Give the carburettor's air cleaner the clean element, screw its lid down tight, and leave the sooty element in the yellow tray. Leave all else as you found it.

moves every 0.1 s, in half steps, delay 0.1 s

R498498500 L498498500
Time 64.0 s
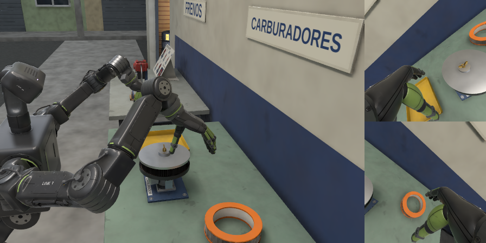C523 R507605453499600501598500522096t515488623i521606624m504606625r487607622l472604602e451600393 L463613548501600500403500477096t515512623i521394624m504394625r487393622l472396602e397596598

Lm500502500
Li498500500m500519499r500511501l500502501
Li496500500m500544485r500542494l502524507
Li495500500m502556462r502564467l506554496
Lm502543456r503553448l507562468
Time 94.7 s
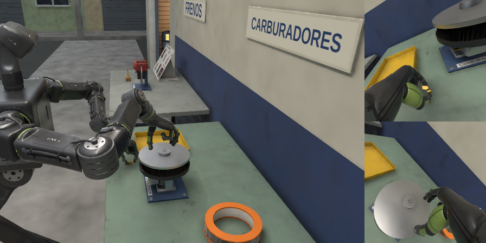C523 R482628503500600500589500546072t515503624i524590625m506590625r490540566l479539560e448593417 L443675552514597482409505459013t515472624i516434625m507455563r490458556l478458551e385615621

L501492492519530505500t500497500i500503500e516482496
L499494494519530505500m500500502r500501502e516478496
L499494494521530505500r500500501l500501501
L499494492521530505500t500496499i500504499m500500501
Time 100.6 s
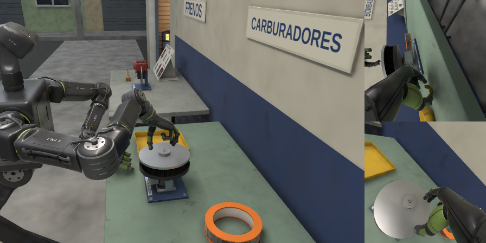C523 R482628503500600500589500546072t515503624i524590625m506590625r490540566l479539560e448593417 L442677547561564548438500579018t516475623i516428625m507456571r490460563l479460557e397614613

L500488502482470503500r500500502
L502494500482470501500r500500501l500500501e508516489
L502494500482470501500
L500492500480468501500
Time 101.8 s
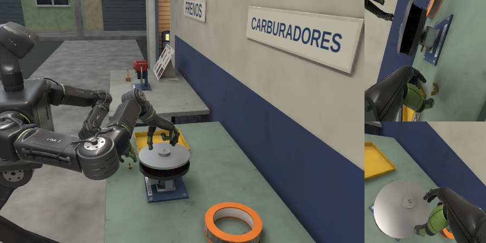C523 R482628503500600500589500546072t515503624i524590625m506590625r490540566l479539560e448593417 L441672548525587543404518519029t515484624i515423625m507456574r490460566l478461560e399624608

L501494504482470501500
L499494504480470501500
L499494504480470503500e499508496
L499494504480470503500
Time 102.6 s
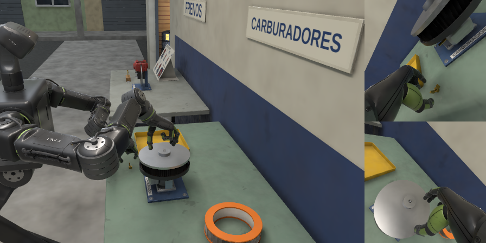C523 R482628503500600500589500546072t515503624i524590625m506590625r490540566l479539560e448593417 L441670550506597523406514468029t515484624i515423625m507456574r490460566l478461560e397630606

L497494505482470503500
L497494505482470503500e497508496
L499496504482472501500
L499496504484474500500
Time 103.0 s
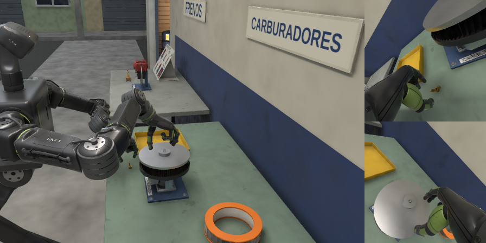C523 R482628503500600500589500546072t515503624i524590625m506590625r490540566l479539560e448593417 L440670550501600509416505445029t515484624i515423625m507456574r490460566l478461560e396633605

L499496504490482502500
L498496502496492501500
Le502494502
hold
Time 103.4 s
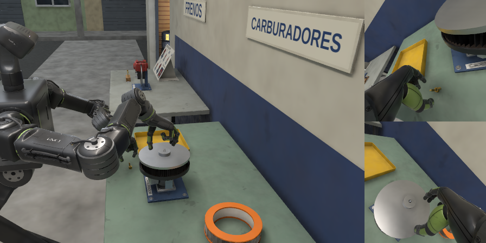C523 R482628503500600500589500546072t515503624i524590625m506590625r490540566l479539560e448593417 L440669551500600500425500434029t515484624i515423625m507456574r490460566l478461560e395635604

hold
hold
L501506504500512500500t500494500i500504500
L504512510500524500500
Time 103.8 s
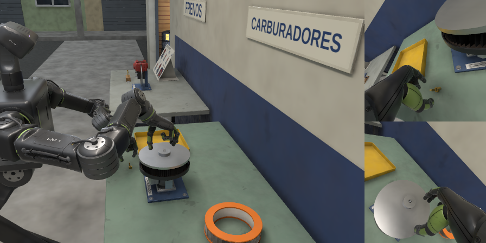C523 R482628503500600500589500546072t515503624i524590625m506590625r490540566l479539560e448593417 L440669551500600500425500434029t515484624i515423625m507456574r490460566l478461560e395634605

L502518512500524500500t500494500i500504500
L501524508498518498500t500495500i500504500
L501530504498510498500i500504500
L498530502500504500500i500504500
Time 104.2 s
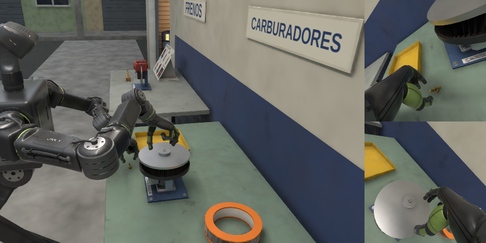C523 R482628503500600500589500546072t515503624i524590625m506590625r490540566l479539560e448593417 L441674553500600500415500447021t515477624i515427625m507456574r490460566l478461560e390632610

L498520500i500501500
Lt500494499i500505499m500500498r500500498l501500499
Lt500498500i500501500m499500500r499500500l501500500
Lt500494499i500505499m500500499r500500499l500500499
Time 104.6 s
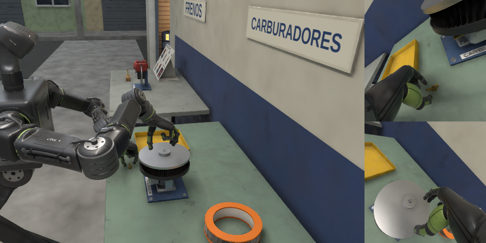C523 R482628503500600500589500546072t515503624i524590625m506590625r490540566l479539560e448593417 L441678553500600500414500449016t515474624i515431625m507456574r490460566l479461559e388634610

Lt500503501i500499501m500500501r500500501l500500501
Lt500503500
Lt500497501i500502501
Lt500495500i500505500
L500498498500498500500i500506500
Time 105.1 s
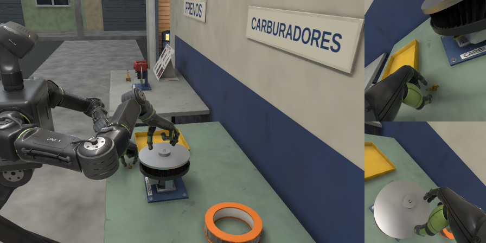C523 R482628503500600500589500546072t515503624i524590625m506590625r490540566l479539560e448593417 L441678553500600500414500449014t515473624i515432626m507456574r490460566l479461560e388634610

Lt500494500i500506500
Lt500495500i500505500
Lt500495500i500506500
Lt500495500i501506500
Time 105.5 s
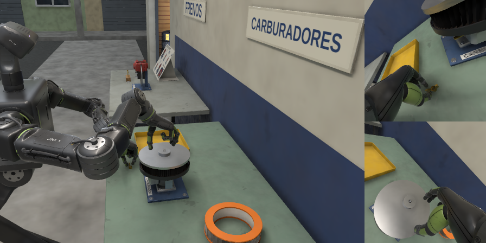C523 R482628503500600500589500546072t515503624i524590625m506590625r490540566l479539560e448593417 L442678553500600500415500448003t515466625i516439626m507456574r490460566l479461560e388634610

Lt500495500i501506500
Lt500495500i501506500
Lt500498499i500504499
Lt501494497i501506497m500500499r500500499l500500499
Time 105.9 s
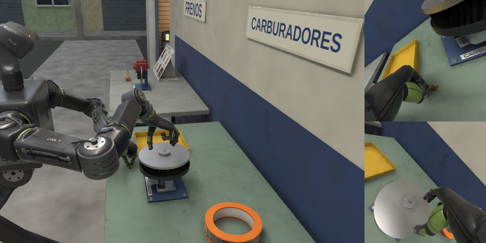C523 R482628503500600500589500546072t515503624i524590625m506590625r490540566l479539560e448593417 L442678553500600500415500448000t515461625i516445626m507456574r490460566l479461560e388634610

Lt501490496i502510496m500500497r500500497l500500497
Lt501489496l501500497
Lm500500497r500500497
Lm500500497r500500497l501499498
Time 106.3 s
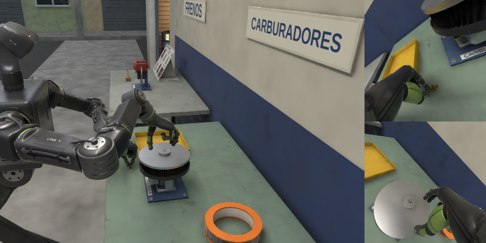C523 R482628503500600500589500546072t515503624i524590625m506590625r490540566l479539560e448593417 L442678553500600500415500448000t515460624i517446626m507456572r490460564l479461558e388634610

L498494500i501510496m500500497l501500498
L498474500t501491497m500500497r500500497l500500498
L498450502m500500497r500500497l500500498e515478506
L497428517e509464517
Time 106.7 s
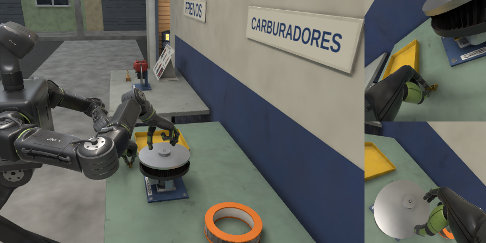C523 R482628503500600500589500546072t515503624i524590625m506590625r490540566l479539560e448593417 L441676553500600500415500448000t515460624i516446625m507456568r490460561l479460555e389633610

L493418535500498500500m500500497r500499497l500499498e494458527
L487428559500492500500e472454541
L482446578500488500500m500500497l500499498
L479460588500488500500
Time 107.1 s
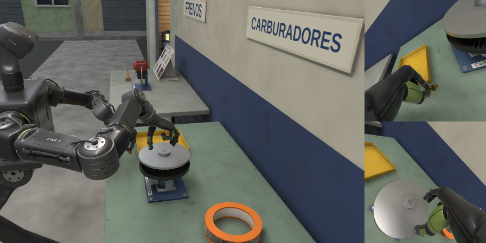C523 R482628503500600500589500546072t515503624i524590625m506590625r490540566l479539560e448593417 L440661561500600500416500446000t515460624i516446625m507456565r490459558l478459553e387624616

L478468591500490500500m500499498r500499499
L478470594500490500500
L480472594500490500500
L480472594502488500500r499499499l500499499
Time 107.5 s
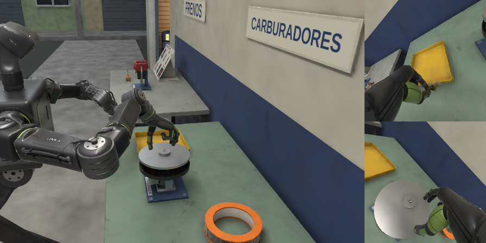C523 R482628503500600500589500546072t515503624i524590625m506590625r490540566l479539560e448593417 L436653581500600499421500439000t515460624i516446625m507455563r490459557l478459552e370615627

R498500500 L478472594502488500500
R500506514500496500500 L478472592500490500500
R503514530500492500500 L478472592500490500500
R502518538500490500500 L480472592500490500500
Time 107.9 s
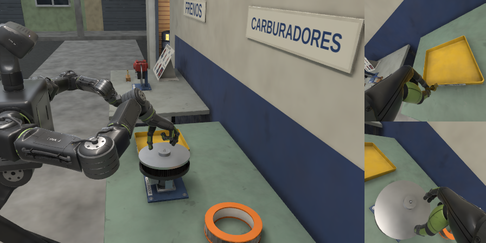C523 R482628504500600500588500547072t515503624i524590625m506590625r490540566l479539560e448594418 L431647602500600500426500432000t515460624i516446625m507455563r490458556l478458551e351604632

R503520542500490500500 L480472594500488500500
R502518538500492500500 L480472594502488500500
R502514528500494498500 L480472590502490500500
R500506514502496498500 L479472588502490500500
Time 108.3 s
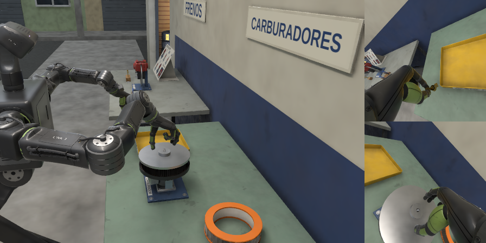C523 R483633513499600499585501553072t515503624i524590625m506590625r490540566l479539560e451596425 L427642623500600500432500426000t515460624i516446625m507455563r490458556l478458551e338595631

R498500502502498500500 L479472584500490500500
L482476568500492500500
L489482548502494498500
L494490525
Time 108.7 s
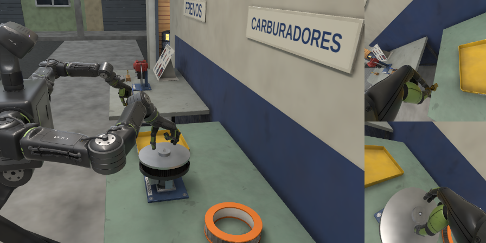C523 R484634516500600500584500554072t515503624i524590625m506590625r490540566l479539560e451596427 L423637642499600499437499422000t515460624i516446625m507455563r490458556l478458551e331591630

hold
R498498498
hold
hold
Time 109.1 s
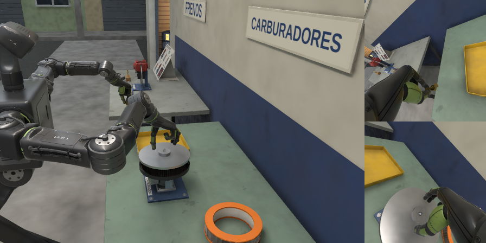C523 R484634516500600500584500554072t515503624i524590625m506590625r490540566l479539560e451596427 L423636645500600500438500421000t515460624i516446625m507455563r490458556l478458551e330590630

hold
R499498496
R499498494 L499496496
hold
hold
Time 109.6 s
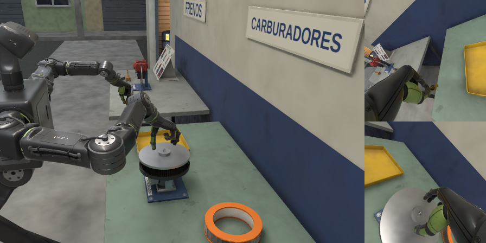C523 R484634515500600500584500554072t515503624i524590625m506590625r490540566l479539560e451596426 L423636645500600500438500421000t515460624i516446625m507455563r490458556l478458551e330590630

L497498496
hold
R497500496t500505500i500495500m500495500
R499504496
R499508496
R499510496t500505500i500497500m500498500
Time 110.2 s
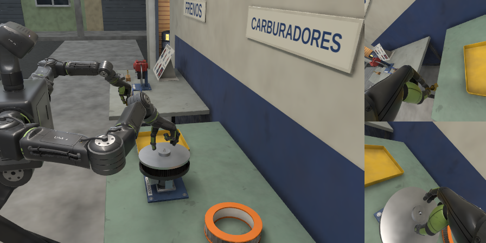C523 R483635515500600500584500554065t515506625i524586625m506587625r490540566l479539560e451597426 L423636645500600500438500421000t515460624i516446625m507455563r490458556l478458551e330590630

R497508496t500501500i500499500
R497508496t500505500i500497500m500497500r500500499l500500499
R497510496t500499500i500501500m501500500r500499500l501500500
R497510496r500499500
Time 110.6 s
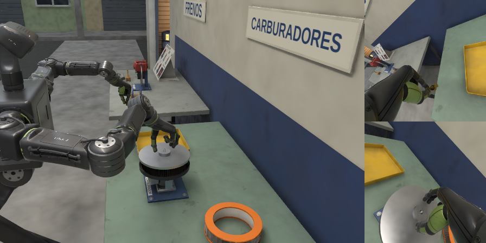C523 R484637515500600500584500554060t515510625i524584625m506585625r490540566l479539560e451598426 L423636645500600500438500421000t515460624i516446625m507455563r490458556l478458551e330590630

R499510496m500501500r500500501
R499510496
R500508498
R498508498
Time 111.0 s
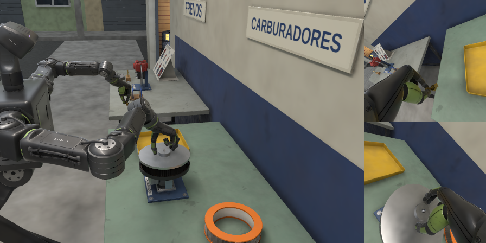C523 R483640514500600500584500554061t515509625i524585625m506585625r490540566l479539560e451599425 L423636645500600500438500421000t515460624i516446625m507455563r490458556l478458551e330590630

R498508498
R498510498
R497510496
R499498496
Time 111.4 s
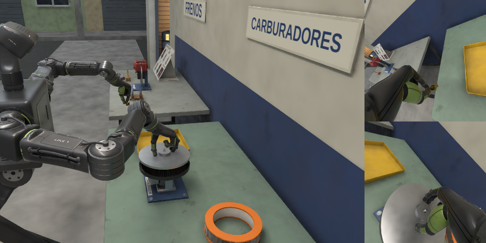C523 R484641515500600500584500554061t515509624i524585625m506584625r490540567l479539560e450600425 L422636645500600500438500421000t515460624i516446625m507455563r490458556l478458551e330590630

hold
hold
hold
hold
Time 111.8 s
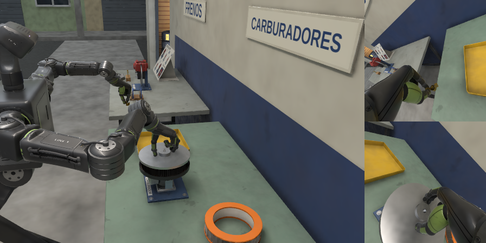C523 R484641515500600500584500554061t515509624i524585625m506584625r490540567l479539560e450600425 L423636645500600500438500421000t515460624i516446625m507455563r490458556l478458551e330590630

R498498498
Rt500505500i500494500m500495500
hold
Rt500505500m500495500
Rt500504500i500495500m500495500
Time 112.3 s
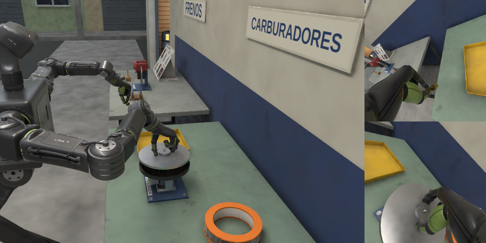C523 R484641515500600500584500554053t515513624i524580625m506581625r490540567l479539560e450600425 L423636645500600500438500421000t515460624i516446625m507455563r490458556l478458551e330590630

Rt500504500i500495500m500495500
Rt500504500i500495500m500495500
Rt500504500i500501500m500495500
Rt500504500i500501500m500501500
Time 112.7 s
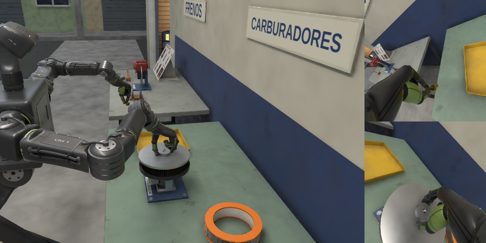C523 R484641515500600500584500554045t515516625i524576625m506576626r490540567l479539560e451600425 L423636645500600500438500421000t515460624i516446625m507455563r490458556l478458551e330590630

Rt500501500
Rt500508499i500495500m500495499r500500499l500500499
Rt501519496i499489498m500489497r500500497l500500497
Rt502529492i499485497m500484495
Rr500500497
Rt503529492i498485497m500485496r500500497l501500497
Ri498485497
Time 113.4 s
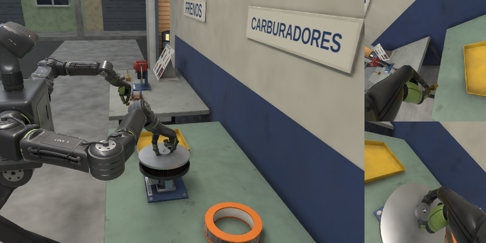C523 R484641515500600500584500554040t515520624i524574625m506575625r490540563l479539557e450600425 L423636645500600500438500421000t515460624i516446625m507455563r490458556l478458551e330590630

Rr500500497
Rr500500497l500500498
R498494498
R498484498r500501497l500501498
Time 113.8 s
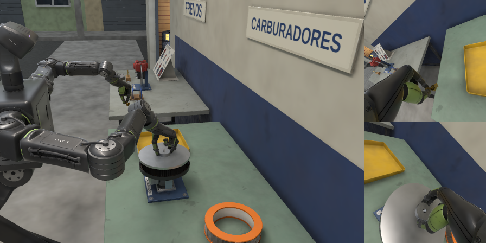C523 R484641515500600500584500554040t515519624i524574625m506575625r490540560l479539554e450600425 L423636645500600500438500421000t515460624i516446625m507455563r490458556l478458551e330590630

R498468498
R497452496
R498436488r500501499l500501499
R500422472500502500500
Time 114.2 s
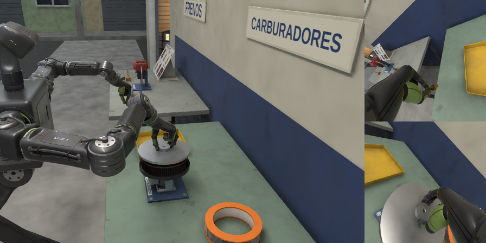C523 R483634514500600500584500554040t515520624i524574625m506575625r490541558l479540552e451597426 L423636645500600500438500421000t515460624i516446625m507455563r490458556l478458551e330590630

R498424450500508500500
R496450422500518500500r499501499l500501499
R497478401500526500500
R496500395500526500500
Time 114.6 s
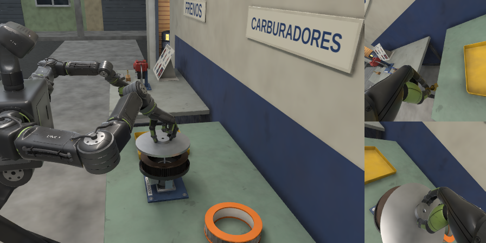C523 R483622501500600500589500546040t515520624i524574625m506574625r490542557l478541551e448591418 L423636645500600500438500421000t515460624i516446625m507455563r490458556l478458551e330590630

R496508395500524500500r500502499
R496512397500522500500
R496518399500524500500
R495528404500526500500
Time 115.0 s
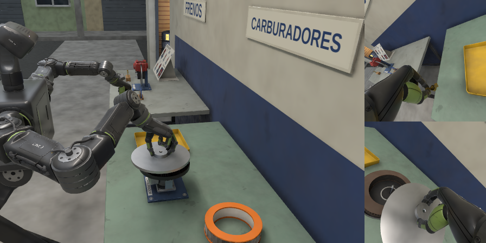C523 R482624479501600501596499529040t515519624i524574625m506574625r490543556l478542551e439592401 L423636645500600500438500421000t515460624i516446625m507455563r490458556l478458551e330590630

R494544412498524500500
R495566430498514502500
R497582454500506502500
R498594476500502500500
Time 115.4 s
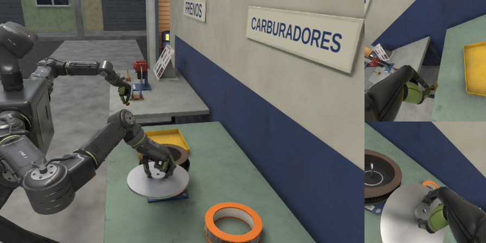C523 R481637462500600500599500515040t515519624i524574625m506574625r490543556l478542551e429597388 L423636645500600500438500421000t515460624i516446625m507455563r490458556l478458551e330590630

R497598492
R498600498
R498596500
R498588500e503526508
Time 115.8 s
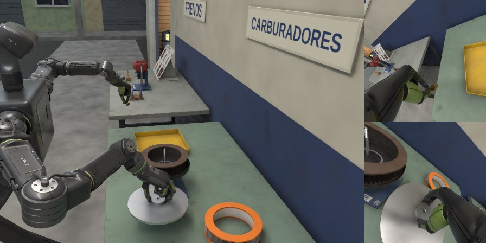C523 R481660460500600500599500514040t515519624i524574625m506574625r490543556l478542551e425604386 L423636645500600500438500421000t515460624i516446625m507455563r490458556l478458551e330590630

R496572501
R498550498
R498532498
R498522500
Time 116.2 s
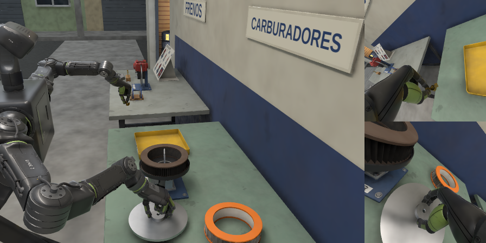C523 R481674460500600500599500514040t515519624i524574625m506574625r490543556l478542551e426609388 L423636645500600500438500421000t515460624i516446625m507455563r490458556l478458551e330590630

R498514500
R498504498
hold
hold
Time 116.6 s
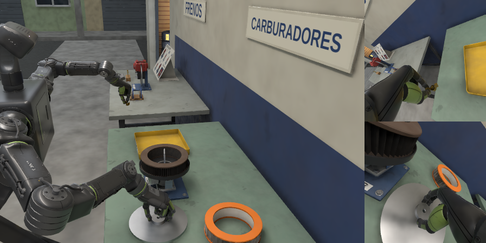C523 R481677460500600500599500514040t515519624i524574625m506574625r490543556l478542551e426611388 L423636645500600500438500421000t515460624i516446625m507455563r490458556l478458551e330590630

Rt502524494i499487498m500487496
R500502498t501510498i499495499m500495498
Rt500499500i500501500m500501500
Rt500498500i500503500m500503500
Rt500496500i500505500m500505500
R498496498t500487500i500513500m500513500r500498504l500499503
R498474498t500486500i500510500m500514500r500499503
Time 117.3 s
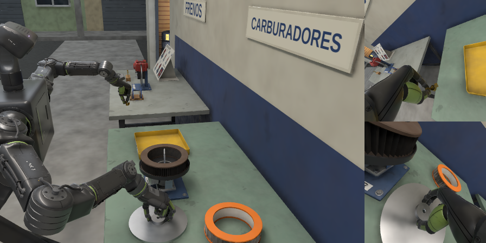C523 R481677460500600500599500514045t516517624i524577625m506577625r490543556l478542551e426611388 L422636645500600500438500421000t515460624i516446625m507455563r490458556l478458551e330590630

R500446498t500491500i500506500m500508500r500498507l501498506
R500420498t500499500m500501500r500499504l500499503
R500402500m500497500r500500504l500500503
R497396507r500500502l500500502
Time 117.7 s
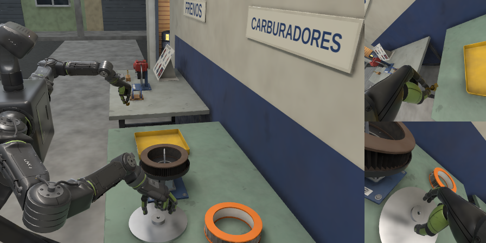C523 R481667460500600500599500514068t515505624i524587625m506589625r490541562l478540556e426607387 L423636645500600500438500421000t515460624i516446625m507455563r490458556l478458551e330590630

R493400519500498500500r500500502
R486412543500490500500r500500502
R477426562500480500500r500500502l500500501e535470533
R472444579500474500500r500499501e541476540
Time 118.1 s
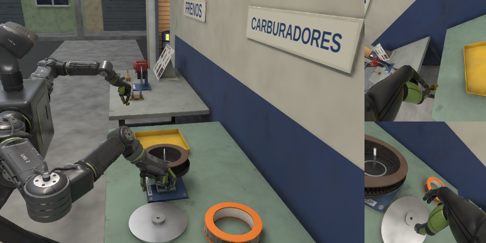C523 R480646465500600500598499517065t515507624i524587625m506586625r490541564l478540558e428601388 L422636645500600500438500421000t515460624i516446625m507455563r490458556l478458551e330590630

R469460590500472500500r500499501 Le500498500
R468472594500472502500
R468476592500472502500l501499501
R469478590502470500500
